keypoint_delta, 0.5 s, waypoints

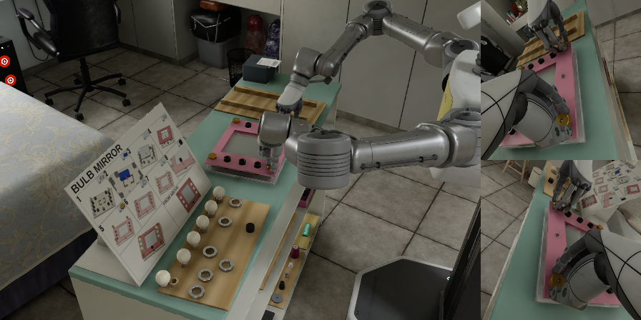R 165 861 1381, 1 100 1, -65 1 -76, 18, tips 16 33 134, 26 67 135, 6 67 135, -11 44 61. L 93 861 1161, 0 100 -1, 5 -1 -100, 17, tips 16 -34 134, 26 -67 135, 6 -69 135, -11 -45 61. Base. Camera 1740, 0 59 81, 100 1 0

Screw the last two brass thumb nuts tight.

R501500500497500467500499528t500516495i499491498m500492497r500502499 L498499502482500522520500477t501484495i498507498m500507497r500500500 B500500500
